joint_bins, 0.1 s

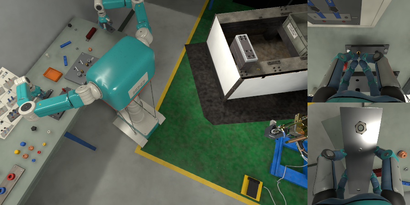R joints 78 63 -69 93 94 -90 2, 497 -300 140, -1 0 -100, 72 70 -1, 53, tips 0 -35 123, 34 0 122, 0 32 122, -31 0 122. L joints 63 76 -71 86 -87 76 -9, 482 460 52, 0 -1 -100, 86 -52 0, 9, tips 0 12 122, 10 0 121, 0 -11 121, -10 0 121. Torso joints 455. Base. Camera -574 390 1298, 25 -31 -92, -79 -62 -1

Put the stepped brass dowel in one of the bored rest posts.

128 128 128 128 128 128 128 77 128 128 128 128 128 128 128 128 128 128 128 128 126 127 128 127 127 126 128 28 128 128 128 129 128 128 128 128 128 127 128 128 128 128 128 128
